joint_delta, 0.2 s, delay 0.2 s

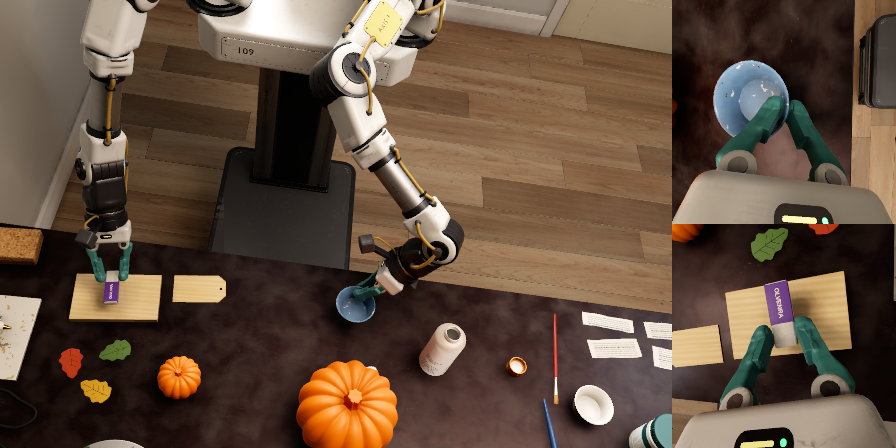R joints 20 62 1 97 121 21 30, 554 -283 59, 59 13 -80, 22 -98 0, 20. L joints -31 93 -62 85 -63 -86 -173, 522 162 54, 15 -55 -82, -91 24 -33, 2. Torso joints 686. Camera 1098 3 1126, -55 8 -83, -7 99 14

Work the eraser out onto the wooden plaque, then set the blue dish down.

R475522475494561527455480 L500500500500500500500498
